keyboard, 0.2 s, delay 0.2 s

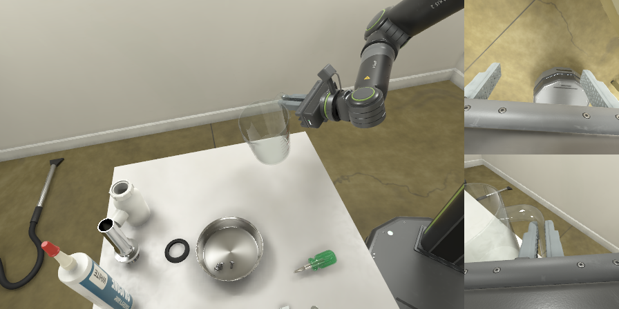R 96 452 600, -69 33 64, 59 -25 77, 9. L 504 532 -241, 0 100 0, -82 0 58, 110. Camera 640, -7 73 68, 100 9 0

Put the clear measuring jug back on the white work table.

R> d14 f23 s2 k4 e6 j4 x9
